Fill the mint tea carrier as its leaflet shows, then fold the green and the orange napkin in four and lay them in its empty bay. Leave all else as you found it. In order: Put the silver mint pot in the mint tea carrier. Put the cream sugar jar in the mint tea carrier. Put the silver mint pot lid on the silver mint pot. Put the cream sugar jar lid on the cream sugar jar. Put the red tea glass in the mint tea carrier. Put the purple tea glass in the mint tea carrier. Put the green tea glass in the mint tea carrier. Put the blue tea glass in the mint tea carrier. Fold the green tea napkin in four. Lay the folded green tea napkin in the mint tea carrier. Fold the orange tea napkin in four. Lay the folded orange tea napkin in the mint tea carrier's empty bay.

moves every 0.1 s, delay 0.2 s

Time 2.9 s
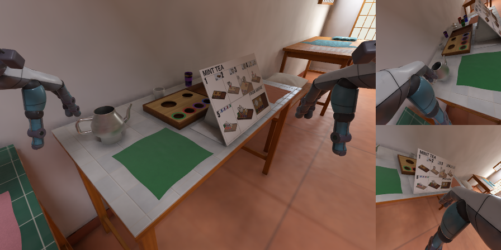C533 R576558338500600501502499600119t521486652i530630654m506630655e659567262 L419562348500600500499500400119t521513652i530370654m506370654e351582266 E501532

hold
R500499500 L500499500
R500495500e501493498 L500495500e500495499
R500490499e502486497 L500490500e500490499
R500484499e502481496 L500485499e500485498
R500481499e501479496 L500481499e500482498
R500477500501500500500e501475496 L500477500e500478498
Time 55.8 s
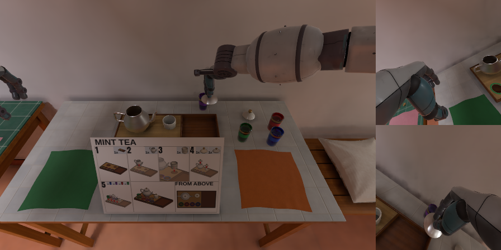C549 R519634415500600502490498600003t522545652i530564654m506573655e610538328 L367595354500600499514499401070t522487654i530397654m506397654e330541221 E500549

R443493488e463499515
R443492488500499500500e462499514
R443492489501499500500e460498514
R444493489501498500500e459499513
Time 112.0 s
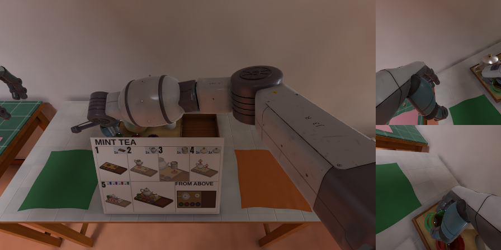C549 R426660366514598485454520587046t523524653i530590654m506591654e543574337 L367595355500600500514500401070t522487654i530397654m506397654e330541221 E500549

R500500500t500521496 L500500500
hold
hold
hold
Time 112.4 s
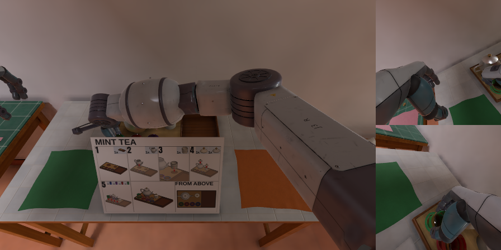C549 R426661366514598485454520587045t523525653i530589654m506591654e543575337 L367596355500600500514500401070t522487654i530397654m506397654e330541221 E500549

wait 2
Rt500516497i500491498m500493498
Rt500505499i500497499m500498499
Rt500499500i500501500m500501500
hold
Ri500501500m500501500
Rt500499500
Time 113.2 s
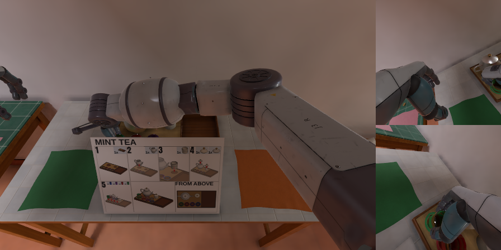C549 R426661366514598485454520587049t523522653i530591654m506593654e543574336 L367596355500600500514500401070t522487654i530397654m506397654e330541221 E500549

Rt500497500i500503500m500503500
Rt499493500i500508500m500507500
Rt499491500i500510500m500509500
Rt499494500
Rt499497500m500503500
hold
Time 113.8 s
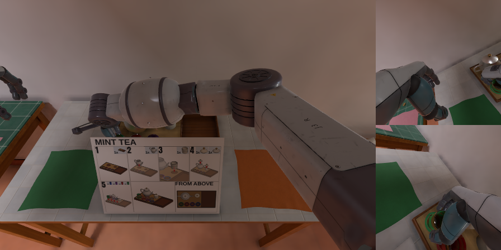C549 R426661366514598485454520587067t522514653i530601654m506602654e543574336 L367596355500600500514500401070t522487654i530397654m506397654e330541221 E500549

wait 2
R501486500
R503471500
R510457502500501500500e514476507
R520455502499502500500t500499500i500502500m500501500e522473507
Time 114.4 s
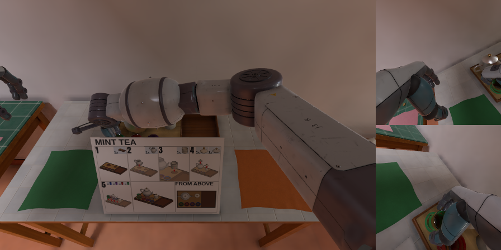C549 R426657366514598485454520587068t522513653i530601654m506602654e544572337 L367596355500600499514499401070t522487654i530397654m506397654e330541221 E500549

R533459503499503500500t500496500i500505500m500504500e534475506
R545470504498504500500e544482504
R553484505497504500500e550490501
R556493506498504500500e551494497
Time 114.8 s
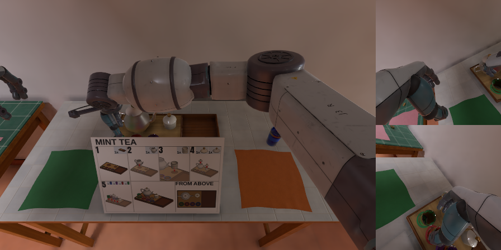C549 R437639367513598485457519588073t522511653i530605654m506605654e558562340 L367596355500600500514500401070t522487654i530397654m506397654e330541221 E500549

R557499505498504499500e551496494
R558503504498504499500e551498491
R558506504498504499500e551499489
R557505505498503500500e550498486
